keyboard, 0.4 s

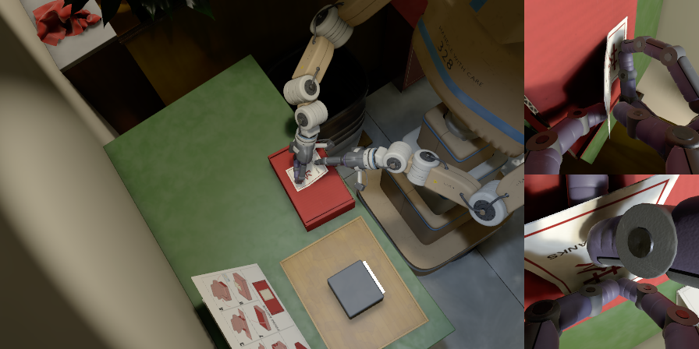R -125 1607 563, -25 87 -42, 18 -39 -90, 0, tips 0 -1 141, 0 10 146. L -52 1582 594, -88 45 15, -47 -85 -24, 2, tips 0 9 146, 0 -10 147. Base. Camera 2549, -13 93 33, 99 14 0

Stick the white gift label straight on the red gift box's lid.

L> z34 thumb 0 11 0 index 0 -16 -1
